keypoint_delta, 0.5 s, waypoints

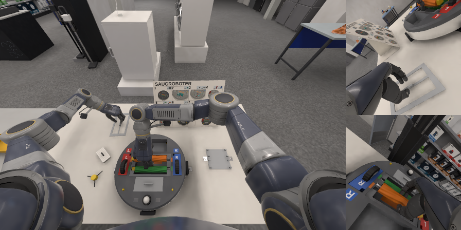R -104 555 172, 1 100 0, 2 0 -100, 24, tips 15 27 124, 24 67 125, 6 66 125, -10 42 56, -22 42 51. L -358 623 434, 0 100 0, -100 0 -4, 20, tips 15 -29 124, 24 -64 125, 6 -64 125, -10 -41 66, -22 -39 60. Base. Head 0 52. Camera 667, 0 79 61, 100 0 0

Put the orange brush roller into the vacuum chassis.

R499511501502501484502500514t500514496i499493498m500491497r500500500l501500500 L500500500495500500504500500t500500500i500500500m500500500l500500500 B500500500
